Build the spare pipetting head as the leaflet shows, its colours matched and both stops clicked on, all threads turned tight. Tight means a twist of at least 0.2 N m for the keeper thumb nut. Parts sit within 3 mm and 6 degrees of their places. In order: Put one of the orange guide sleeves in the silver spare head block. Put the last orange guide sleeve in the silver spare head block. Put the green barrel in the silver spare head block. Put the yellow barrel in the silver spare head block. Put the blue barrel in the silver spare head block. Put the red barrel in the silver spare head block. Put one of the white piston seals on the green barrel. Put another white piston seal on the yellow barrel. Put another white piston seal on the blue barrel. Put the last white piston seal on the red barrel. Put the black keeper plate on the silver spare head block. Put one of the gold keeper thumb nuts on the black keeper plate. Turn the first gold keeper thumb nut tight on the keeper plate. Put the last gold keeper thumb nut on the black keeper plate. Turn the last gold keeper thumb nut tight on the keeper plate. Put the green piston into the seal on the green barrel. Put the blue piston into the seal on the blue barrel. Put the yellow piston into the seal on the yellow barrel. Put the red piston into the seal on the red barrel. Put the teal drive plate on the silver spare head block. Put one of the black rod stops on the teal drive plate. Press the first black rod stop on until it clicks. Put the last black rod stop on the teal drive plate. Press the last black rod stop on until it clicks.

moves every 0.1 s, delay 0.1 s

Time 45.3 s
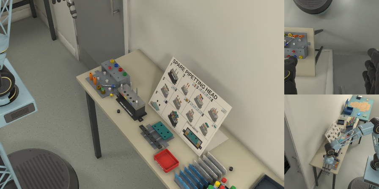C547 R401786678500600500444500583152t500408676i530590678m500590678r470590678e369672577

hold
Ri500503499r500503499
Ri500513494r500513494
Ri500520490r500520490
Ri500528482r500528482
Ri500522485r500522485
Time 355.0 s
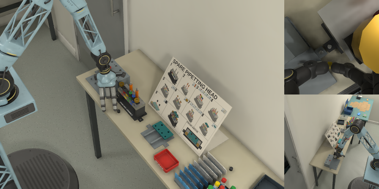C547 R460875600513599499495500400003t500482658i530603673m500508660r470605672e413698590

R500477500
R500471500
R500465500r500496502
R500463500e476477481
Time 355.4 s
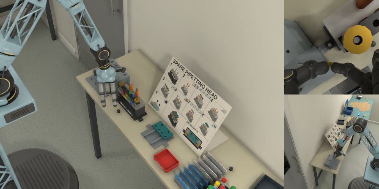C547 R461865600514599499495500400003t500482658i530603674m500509660r470598675e407692587

R499459501
R500454501
R501455508500498501500
R503464519500494502500
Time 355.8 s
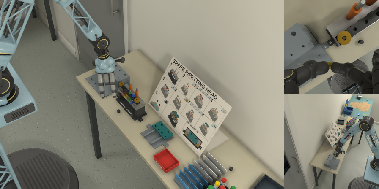C547 R460848600514599499495500400003t500482658i530603674m500509660r470595677e395683579

R505478530499489504500
R507489536499485505500
R507496540499482505500
R507499543499481505500
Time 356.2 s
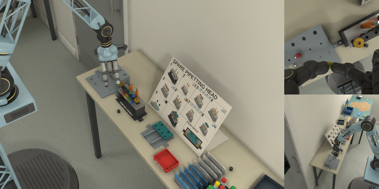C547 R462839612509600500511499401003t500482658i530602674m500509660r470595677e391680578

R507503542499481506500
R506508538500482506500
R506518531500485505500e528520511
R504530525500491503500e527523515
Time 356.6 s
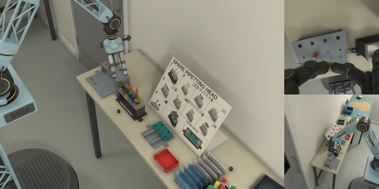C547 R465841628501600500536499407003t500482658i530602674m500509660r470595677e400686583

R502534517500496501500e523521516
R501529509
R500517502
R499508499
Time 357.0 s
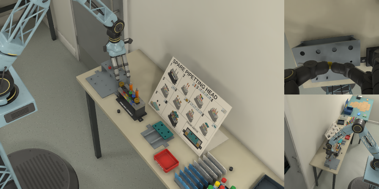C547 R466853634499600499542500409003t500482658i530602674m500509660r470594677e409694588

R500502500
hold
hold
R500505499
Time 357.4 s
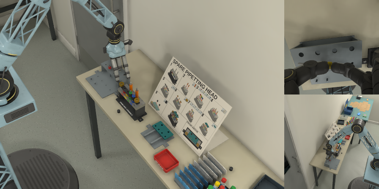C547 R466855634499600499541500409003t500482658i530602674m500509660r470594677e410695589

R500509499
R500512499
R500510500
R500506500
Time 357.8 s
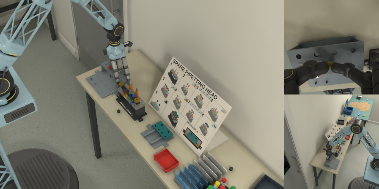C547 R466858634499600499541500409003t500482658i530602674m500509660r470594677e411697590

hold
hold
hold
Rt500503499i500503498m500496498
Rt500499500i500501500m500499500
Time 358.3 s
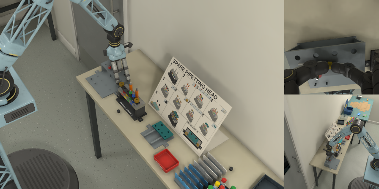C547 R466859634499600500541500409003t500482658i530602674m500509660r470594677e412698591

Rm500501500
hold
Rt500498500m500502500
Rt500498500m500503500r500502499
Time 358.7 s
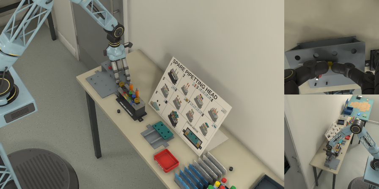C547 R466859634499600500541500409004t500482658i530603674m500509660r470594677e412698591

Rt500495500i500505497m500507500r500507497
Rt500492500i500513491m500511500r500517491
Rt500494500i500512492m500510500r500517490
Rt500497500i500509493r500515490
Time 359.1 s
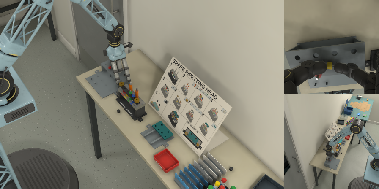C547 R466859634499600500541500409017t500476658i530610669m500517660r470605672e412698591

Ri500509493r500512491
Rt500501500i500508493r500512491
Ri500508493r500509493
hold
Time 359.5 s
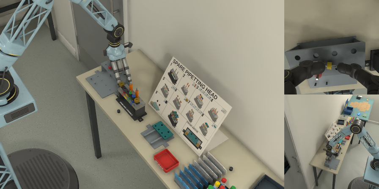C547 R466859634499600500541500409023t500475658i530621661m500522660r470621660e412698591

R500496499i500505496r500502498
R500491499
R500485500500496500500
R499482500500490500500r500503497
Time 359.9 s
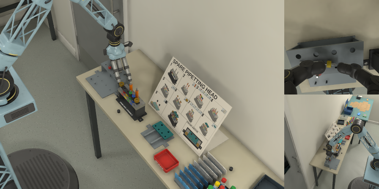C547 R466857634500600500541500409023t500476658i530624658m500522660r470622659e411697590

R499484500500481500500
R499491500500473500500
R500497501500468500500
R500500501500466500500
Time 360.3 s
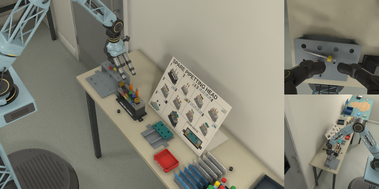C547 R466852634500600499566500425023t500476658i530625657m500522660r470622659e410694586

R500499500500465500500e511502484
R499499499500465500500
R500500499500466500500
R499500500500466500500
